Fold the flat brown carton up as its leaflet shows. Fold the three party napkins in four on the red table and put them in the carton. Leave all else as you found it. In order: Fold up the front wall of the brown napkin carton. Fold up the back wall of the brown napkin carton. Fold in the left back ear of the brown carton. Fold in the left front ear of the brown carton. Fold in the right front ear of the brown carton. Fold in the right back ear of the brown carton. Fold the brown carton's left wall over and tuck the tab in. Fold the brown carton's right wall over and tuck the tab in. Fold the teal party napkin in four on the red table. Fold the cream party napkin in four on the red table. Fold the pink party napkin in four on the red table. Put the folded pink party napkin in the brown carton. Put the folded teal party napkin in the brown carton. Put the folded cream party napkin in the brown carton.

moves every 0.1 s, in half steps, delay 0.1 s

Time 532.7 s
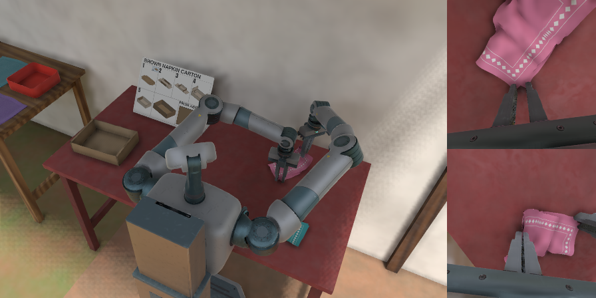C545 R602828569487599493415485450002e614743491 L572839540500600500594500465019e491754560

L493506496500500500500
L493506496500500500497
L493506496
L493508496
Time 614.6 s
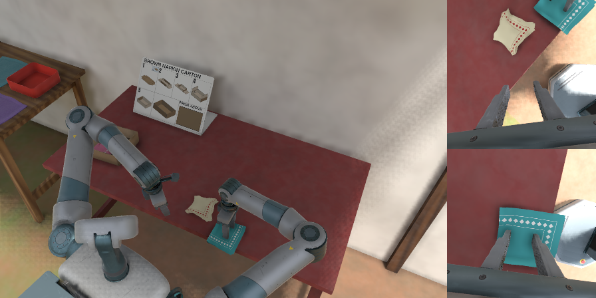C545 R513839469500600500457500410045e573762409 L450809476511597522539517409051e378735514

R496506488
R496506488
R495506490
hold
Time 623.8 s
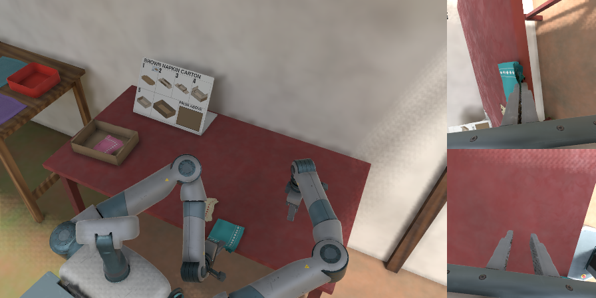C545 R576816475500600500456500410036e582755390 L507837455536558573474581448002e472752473

L500454506470500513500
L501454509470500513500
L503454511470500515500
L504456514470500515500
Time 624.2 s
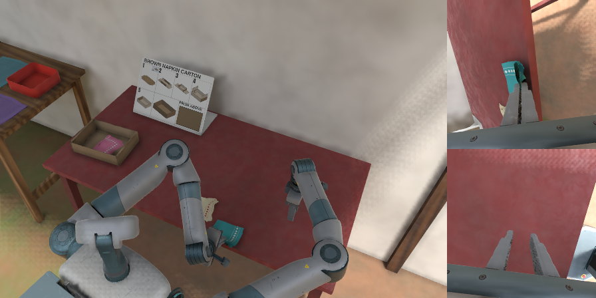C545 R575816475500600500456500410036e582755390 L507829456529573561468568434002e460742485

L503456516468500515500
L503454518468500513500
L504454520468500513500
L504454520468498513500
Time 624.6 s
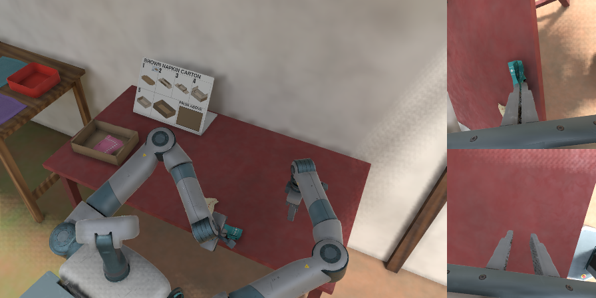C545 R575816475500600500456500410036e582755390 L508821459522585547463552423002e448739494

L501454522468496513500
L499454523470494513500
L496454524471492511500
L496452526471490511500
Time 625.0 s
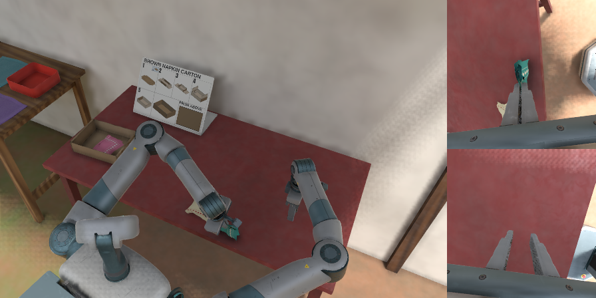C545 R575816475500600500456500410036e582755390 L509814463514594532462535414002e440738500

L494452530469490511500
L492454531470490513500
L493460527475492511500
L493470521480494508500
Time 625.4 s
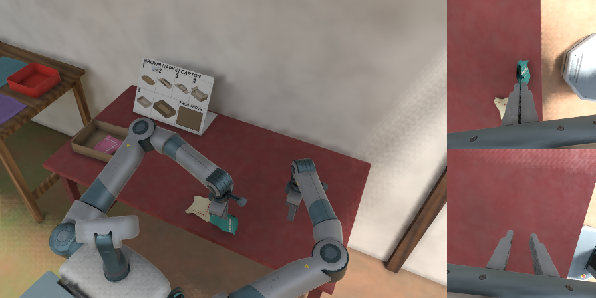C545 R575816475500600500456500410036e582755390 L508807467507598518465520408002e435739503

L494482511
L496492505
hold
hold
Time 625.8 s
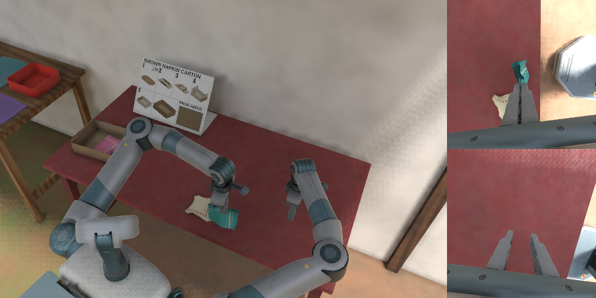C545 R576816475500600500456500410036e582755390 L508803469504599512466513407002e432739505

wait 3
L493500502
L479496514498496499500e479494508
L461490529496492501500
L438484547494486500500
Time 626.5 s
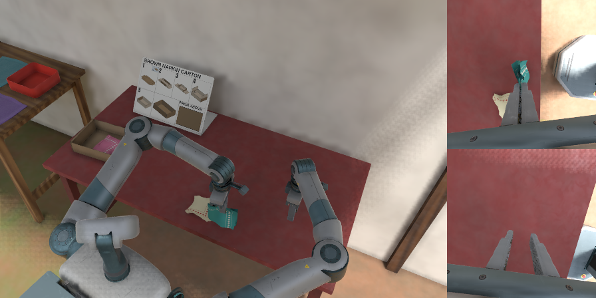C545 R576816475500600500456500410036e582755390 L506803471504599512468512406002e429738506

L419480560493482502500
L408478567493480502500
L405476570493478502500e397498531
L405478572493478502500e394498528
